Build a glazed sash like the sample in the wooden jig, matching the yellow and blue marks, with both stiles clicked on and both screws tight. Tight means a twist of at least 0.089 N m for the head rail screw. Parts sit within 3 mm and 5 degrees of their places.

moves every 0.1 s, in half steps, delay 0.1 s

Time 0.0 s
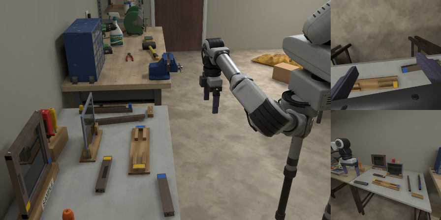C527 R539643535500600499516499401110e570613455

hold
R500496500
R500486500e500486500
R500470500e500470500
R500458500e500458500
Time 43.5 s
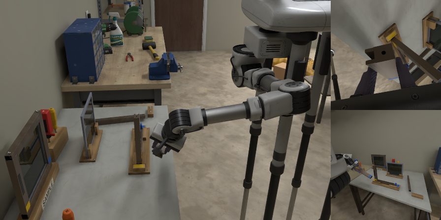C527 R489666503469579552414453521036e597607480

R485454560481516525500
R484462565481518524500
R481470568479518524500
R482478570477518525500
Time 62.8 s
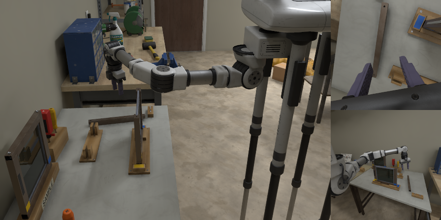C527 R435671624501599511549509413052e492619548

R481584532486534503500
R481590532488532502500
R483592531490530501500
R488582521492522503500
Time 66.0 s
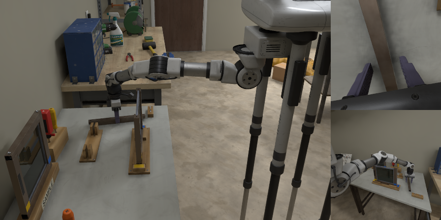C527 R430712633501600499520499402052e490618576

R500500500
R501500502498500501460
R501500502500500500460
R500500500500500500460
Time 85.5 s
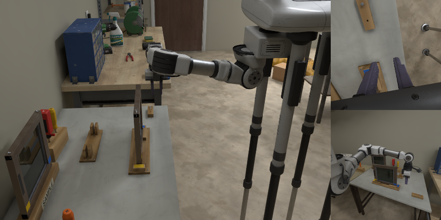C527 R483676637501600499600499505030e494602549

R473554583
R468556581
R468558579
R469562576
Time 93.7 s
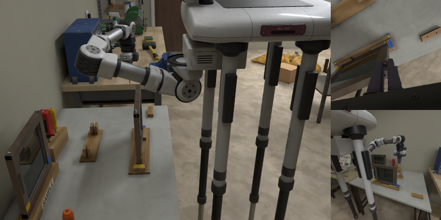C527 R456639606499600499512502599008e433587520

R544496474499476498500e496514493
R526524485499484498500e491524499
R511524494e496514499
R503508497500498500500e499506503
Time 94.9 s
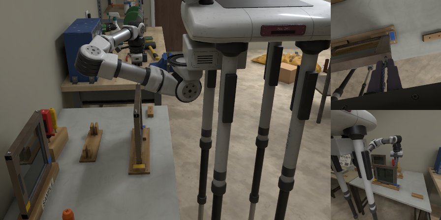C527 R464642602499600498495502600008e431590519

R500506500
hold
hold
R500508500
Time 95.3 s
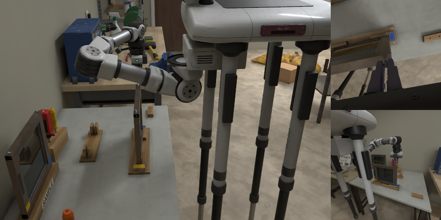C527 R463643602499600498495502600008e431590519

R500514500
R502516499
R502512499
R500510500
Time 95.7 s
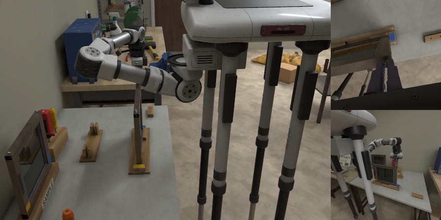C527 R464646602499600498495502600008e431591519

R498508501
hold
R500504500
hold
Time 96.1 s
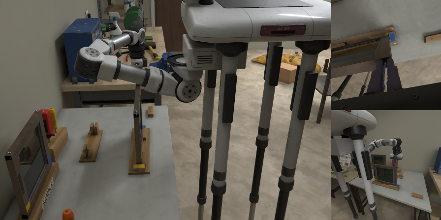C527 R464647602499600498495502600008e431592519

hold
R500502500500500500522
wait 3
R500500500
hold
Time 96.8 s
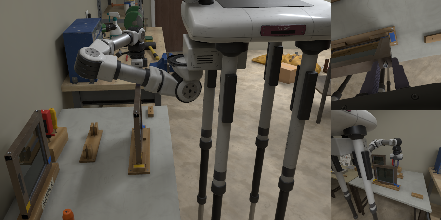C527 R464647602499600498495502600030e431592519

R497488499500500500540
R492470496501500502540
R468464486500502506531
R431474473501504515500
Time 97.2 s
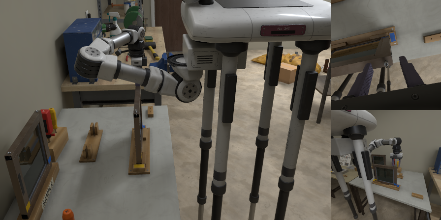C527 R461642601497600498496501600073e432590517

R407486462501504521500
R397494459500504525500e517510439
R395500458501506527500
R393502458500506530500
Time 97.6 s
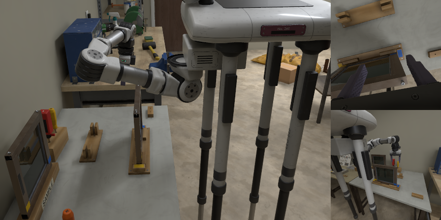C527 R442641593482598499499500600075e436592504

R393500458500506530500
R395500458501506527500
R397502457501504523500
R397502459500502517500
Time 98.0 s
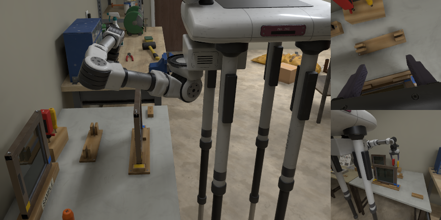C527 R419641584464593501503500600075e441594492

R399502458499502511500
R399502458
R401502458
R402502460501500502500
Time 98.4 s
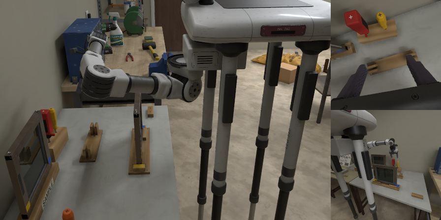C527 R397641575458591501504501600075e444598486

R402502460
R401504458
R403506457e491524503
R404510459
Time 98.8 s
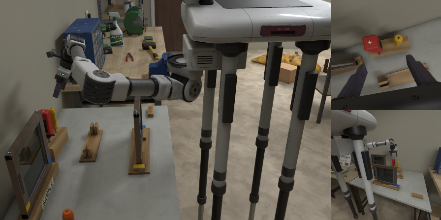C527 R376642565458591501504501600075e443602486

R421520468
R451534481
R476534491
R491518499
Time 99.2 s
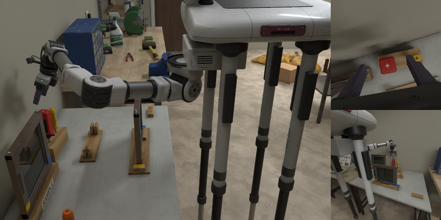C527 R362648559458591501504501600075e441606487

hold
hold
hold
hold
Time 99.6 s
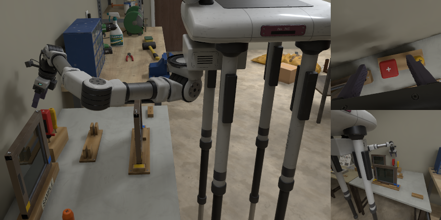C527 R362649559458591501504501600075e441607487

R502522499
R504544499
R502560499
R500566500
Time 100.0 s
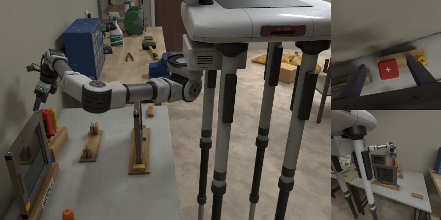C527 R362659559458591501504501600075e441610486

R500570500
R499568498
R499558498
R502546499
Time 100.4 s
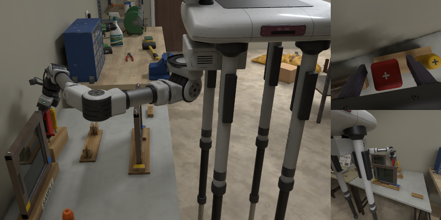C527 R362671559458591501504501600075e441617485

R503526501
R500508500
hold
R500500500500500500460
R500500500500500500460
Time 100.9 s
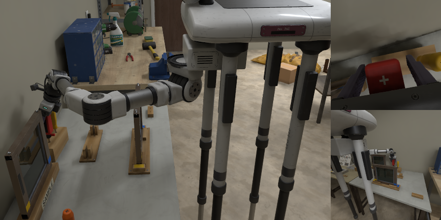C527 R362674559458591501504501600075e441619485

R500500500500500500460
R500500500500500500460
R500500500500500500460
R500500500500500500460
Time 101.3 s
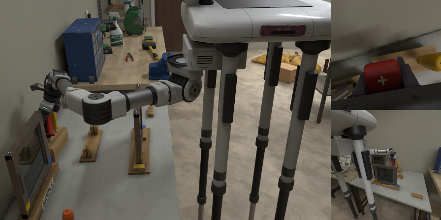C527 R362674559457591501504501600042e441619485

R500500500500500500490
R500500500500500500490
R500500500500500500490
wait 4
R500476500
R500448500
R500422500
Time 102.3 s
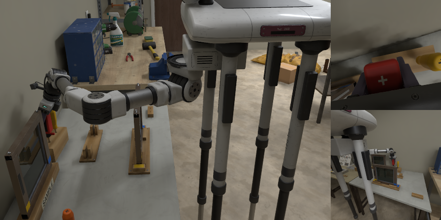C527 R362670559458591501504501600042e441617485

R505408502
R523410511499508498500
R546420522499516496500
R568432532496524495500
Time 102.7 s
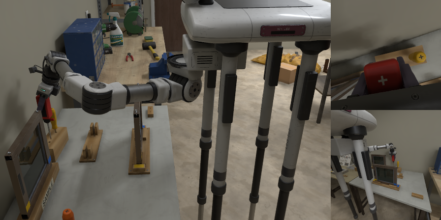C527 R367652561459591503510501600042e442607485

R585442539496530493500
R590448541497534492500
R590452541497536492500
R588454540497538492500
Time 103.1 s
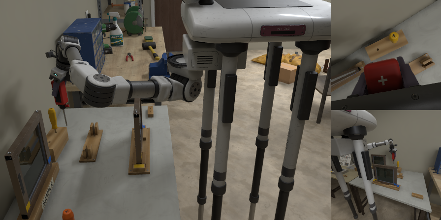C527 R385640570465593510534502594042e445601484

R585456539498538494500e502492499
R583458537499538496500
R580460536501540496500
R578460537501540496500
